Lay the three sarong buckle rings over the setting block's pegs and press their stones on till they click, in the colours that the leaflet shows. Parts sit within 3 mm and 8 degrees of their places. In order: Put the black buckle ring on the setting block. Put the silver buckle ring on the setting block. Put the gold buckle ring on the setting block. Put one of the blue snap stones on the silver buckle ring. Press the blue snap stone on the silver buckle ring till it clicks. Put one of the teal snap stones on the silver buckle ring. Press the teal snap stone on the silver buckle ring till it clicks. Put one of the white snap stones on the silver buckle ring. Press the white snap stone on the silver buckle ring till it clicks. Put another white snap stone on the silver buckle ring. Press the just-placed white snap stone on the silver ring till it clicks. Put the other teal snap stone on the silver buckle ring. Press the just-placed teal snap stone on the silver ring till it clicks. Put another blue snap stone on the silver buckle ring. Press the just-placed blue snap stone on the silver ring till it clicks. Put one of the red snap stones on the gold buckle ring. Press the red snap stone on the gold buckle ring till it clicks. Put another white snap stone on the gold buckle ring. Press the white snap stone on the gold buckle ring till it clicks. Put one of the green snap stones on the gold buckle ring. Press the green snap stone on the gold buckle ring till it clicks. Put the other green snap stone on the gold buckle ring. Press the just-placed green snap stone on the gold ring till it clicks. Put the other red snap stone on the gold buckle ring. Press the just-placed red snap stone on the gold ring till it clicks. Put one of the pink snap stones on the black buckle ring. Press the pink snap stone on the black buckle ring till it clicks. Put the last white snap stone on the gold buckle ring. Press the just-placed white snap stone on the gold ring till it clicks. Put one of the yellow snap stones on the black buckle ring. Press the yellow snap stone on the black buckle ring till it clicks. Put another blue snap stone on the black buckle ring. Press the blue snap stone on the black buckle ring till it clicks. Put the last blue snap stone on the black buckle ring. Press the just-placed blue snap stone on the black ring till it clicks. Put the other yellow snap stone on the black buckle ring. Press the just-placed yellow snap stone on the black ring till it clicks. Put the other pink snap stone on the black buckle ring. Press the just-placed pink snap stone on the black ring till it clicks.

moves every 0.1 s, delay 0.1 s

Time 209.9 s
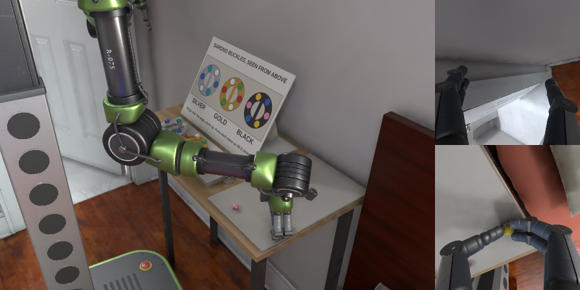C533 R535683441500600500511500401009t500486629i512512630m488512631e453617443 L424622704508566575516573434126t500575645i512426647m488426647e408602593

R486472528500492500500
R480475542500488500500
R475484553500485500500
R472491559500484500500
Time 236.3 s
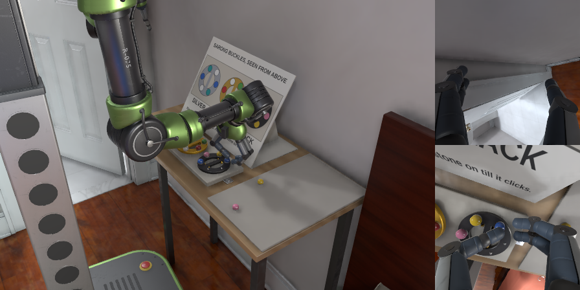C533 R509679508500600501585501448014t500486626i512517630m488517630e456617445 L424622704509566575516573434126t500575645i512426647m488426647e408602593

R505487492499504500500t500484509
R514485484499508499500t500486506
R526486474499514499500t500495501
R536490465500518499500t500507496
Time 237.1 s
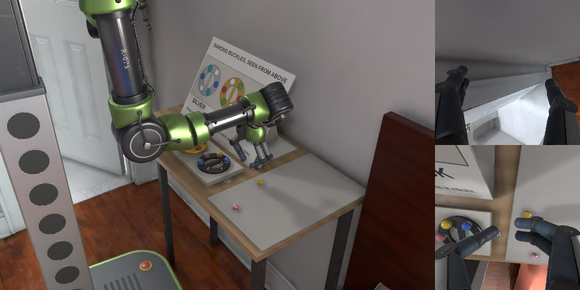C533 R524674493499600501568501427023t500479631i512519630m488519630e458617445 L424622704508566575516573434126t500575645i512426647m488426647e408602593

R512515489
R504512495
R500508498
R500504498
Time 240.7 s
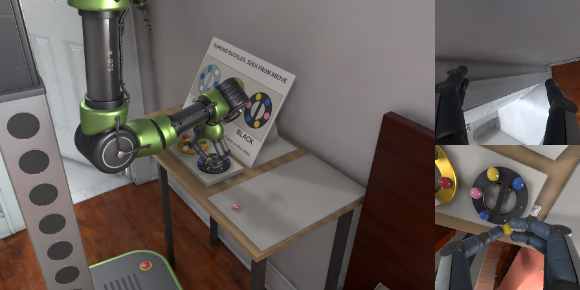C533 R492674499500600500585500448009t500486629i512512631m488511630e442616433 L424622704508566575516573434126t500575645i512426647m488426647e408602593

R498505500
hold
R499502499
hold
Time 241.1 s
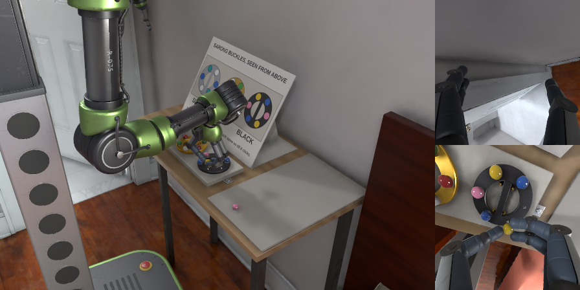C533 R492676500500600500585500448009t500486629i512512631m488511630e442616433 L424622704508566575516573434126t500575645i512426647m488426647e408602593

hold
R499504499
R499508500
R499511500
R500511500
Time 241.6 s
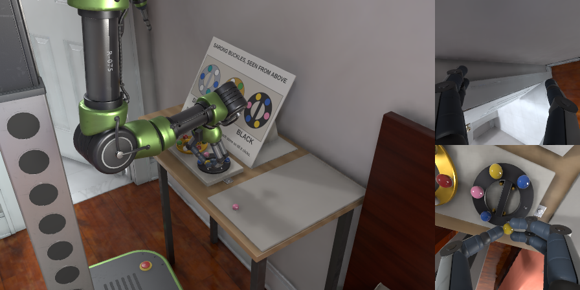C533 R491677500500600500585500448009t500486629i512512631m488511630e442616433 L424622704508566575516573434126t500575645i512426647m488426647e408602593

R499509499
R499507499
R499504499
R499503499i500498499
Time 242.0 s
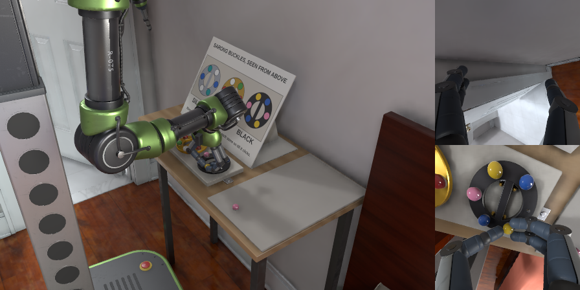C533 R491680500500600500585500448009t500486629i512512631m488511630e442616433 L424622704508566575516573434126t500575645i512426647m488426647e408602593

Rt500501500i500499500
Rt500499500i500501500m500501500
Rt500497500i500502500m500502500
Rt500497500i500503500m500503500
Rm500503500
Ri500502500
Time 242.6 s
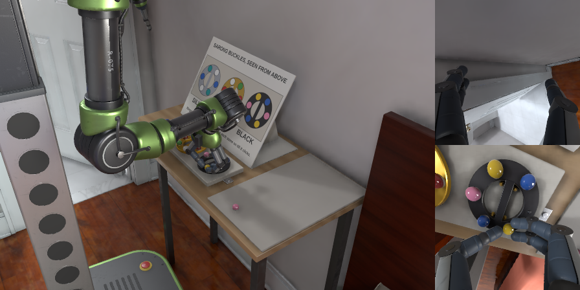C533 R491681500500600500585500448013t500483629i512514631m488513630e442616433 L424622704508566575516573434126t500575645i512426647m488426647e408602593

hold
R500498499
R500493498
R502488498i500501500m500501500
R506486495
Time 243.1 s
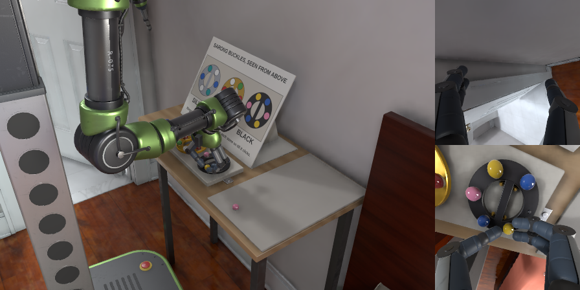C533 R491679500500600500585500448015t500483629i512516631m488515630e442616433 L424622704508566575516573434126t500575645i512426647m488426647e408602593

R511488492m500501500
R510493492
R507499494
R503505497
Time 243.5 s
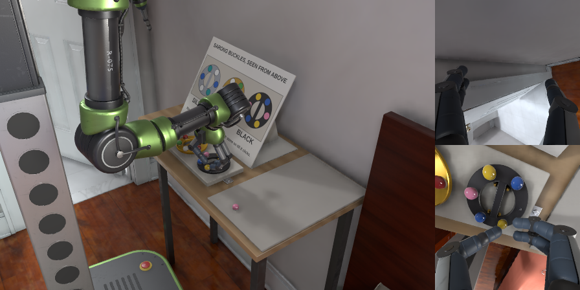C533 R494677498500600500585500448016t500483629i512516631m488516630e442616434 L424622704508566575516573434126t500575645i512426647m488426647e408602593

R501509499
R500512499
R500514499
R500514498
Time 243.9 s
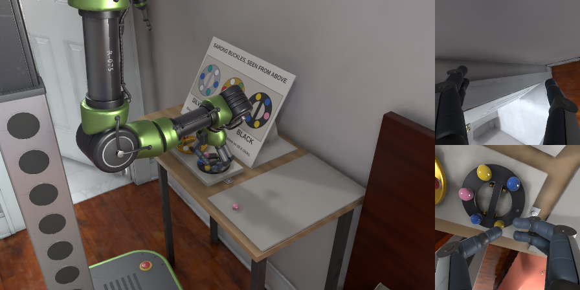C533 R494678498500600501585500448014t500485627i512516631m488516630e443616434 L424622704509566575516573434126t500575645i512426647m488426647e408602593

Rt500497504
Rt500495506
Rt500493508
Rt500492509
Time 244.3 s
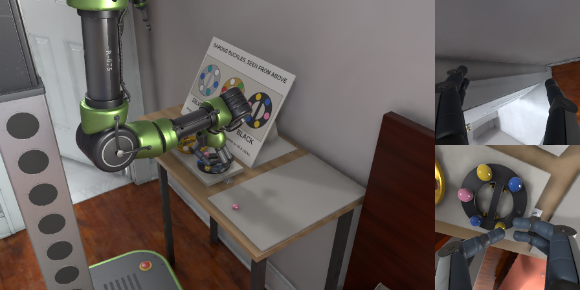C533 R494679498500600501585501448011t500488624i512516631m488516630e443616435 L424622704509566575516573434126t500575645i512426647m488426647e408602593

Rt500490510
Rt500489511
R499507498t500483511i500503499m500503500
R498503498t500481511
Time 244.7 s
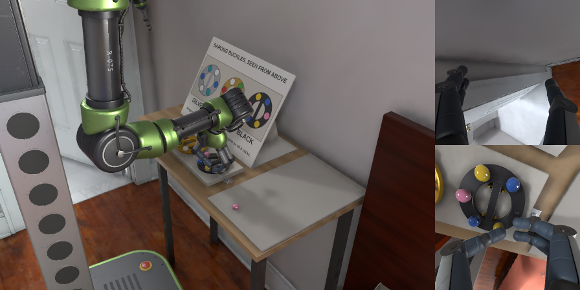C533 R495679498500600501585501448010t500489626i512517631m488516630e443616435 L424622704509566575516573434126t500575645i512426647m488426647e408602593

R498497498t500479511i500502500m500503500
R499491494499503500500t500478510
R502486488499506500500t500479508
R506486477499512500500t500481506
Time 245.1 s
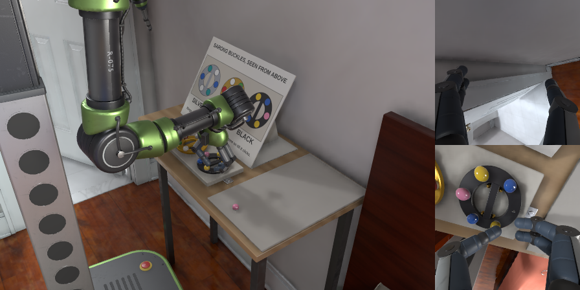C533 R496677496499600501584501445029t500473634i512519631m488519630e442616434 L424622704508566575516573434126t500575645i512426647m488426647e408602593

R512488467499517499500t500493501
R516491459500521499500t500509496
R518495456500523499500t500514494
R519498455500523500500
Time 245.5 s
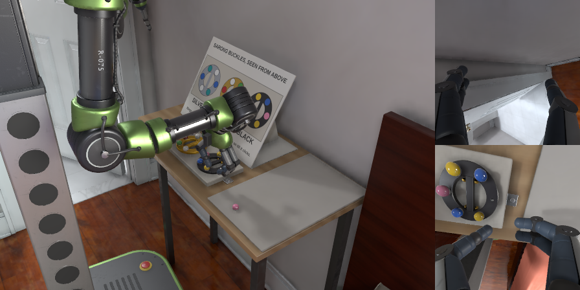C533 R500673485500600501570500429028t500473633i512519631m488519630e435615434 L424622704509566575516573434126t500575645i512426647m488426647e408602593

R519500455499524500500t500506497
R519502455499523500500t500503498
R518505456499523499500
R516510461500517499500
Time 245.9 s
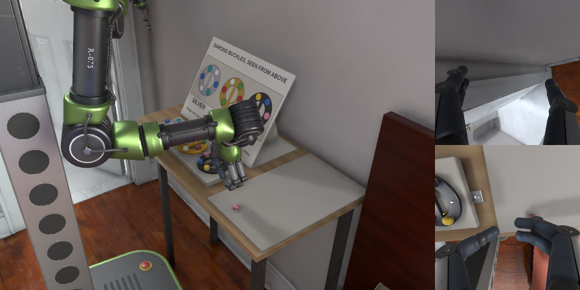C533 R506674471500600500549501413022t500480629i512519631m488519630e431615439 L424622704508566575516573434126t500575645i512426647m488426647e408602593

R513515468
R509516479499504500500
R505514489
R502510495
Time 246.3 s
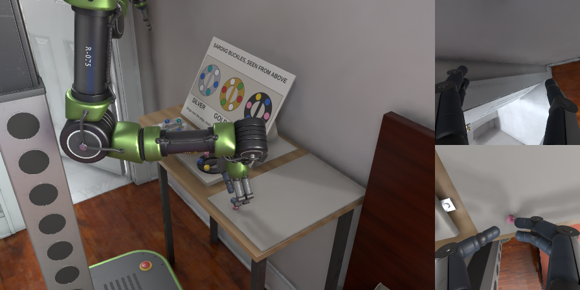C533 R510679463500600500541500409022t500480629i512519631m488519630e432615442 L424622704508566575516573434126t500575645i512426647m488426647e408602593

R501506498
hold
hold
hold
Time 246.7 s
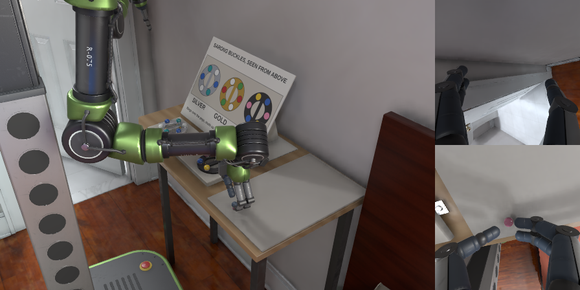C533 R510680462500600500541500409022t500480629i512519631m488519630e432615442 L424622704508566575516573434126t500575645i512426647m488426647e408602593

R499505499
R499509499
R499513499
R500513499t500504500i500496500m500496500
R500511499t500505500i500495500m500495500
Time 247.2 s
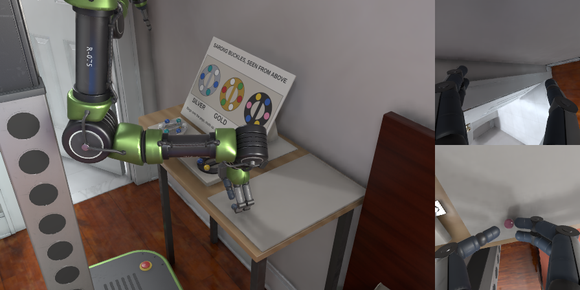C533 R510683462500600500541500409022t500480629i512519631m488519630e433615442 L424622704508566575516573434126t500575645i512426647m488426647e408602593

R500508499i500495500
Rt500505500i500495500m500495500
R500503499t500505500i500495500m500495500
Ri500495500m500495500
